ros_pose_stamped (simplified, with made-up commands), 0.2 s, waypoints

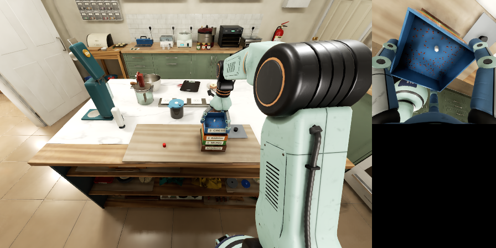R 469 -169 180, 0 0 -100, -40 -92 0, 136, tips 0 -75 149, 66 38 148, -66 38 148. Base. Camera 49 178 629, 68 -29 -67, -39 -92 0
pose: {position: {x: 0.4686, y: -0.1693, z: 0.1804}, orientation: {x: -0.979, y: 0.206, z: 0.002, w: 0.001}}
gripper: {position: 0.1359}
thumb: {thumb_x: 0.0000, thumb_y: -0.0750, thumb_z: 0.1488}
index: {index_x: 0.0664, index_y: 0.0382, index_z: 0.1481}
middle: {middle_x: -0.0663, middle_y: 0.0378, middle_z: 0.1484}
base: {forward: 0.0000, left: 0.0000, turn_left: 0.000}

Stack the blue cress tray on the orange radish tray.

pose: {position: {x: 0.4682, y: -0.1673, z: 0.1717}, orientation: {x: -0.977, y: 0.211, z: -0.003, w: 0.005}}
gripper: {position: 0.1206}
thumb: {thumb_x: 0.0000, thumb_y: -0.0673, thumb_z: 0.1507}
index: {index_x: 0.0505, index_y: 0.0320, index_z: 0.1521}
middle: {middle_x: -0.0505, middle_y: 0.0314, middle_z: 0.1524}
